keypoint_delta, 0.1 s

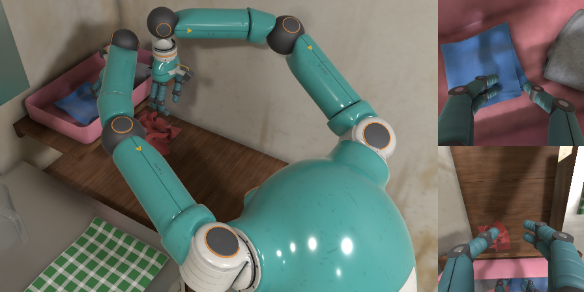R -122 725 942, 1 100 0, -51 0 -86, 40, tips 0 -29 146, 12 28 147, -12 28 146. L -310 783 1047, -34 90 26, 77 11 63, 40, tips 0 29 146, 12 -28 147, -12 -28 147. Base. Camera 1848, 1 68 73, 100 -2 0

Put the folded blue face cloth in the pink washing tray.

R500500500502499504497499497t500500499i500500500m500501501 L503503503497502499492498492t500500500i500500500m500500500
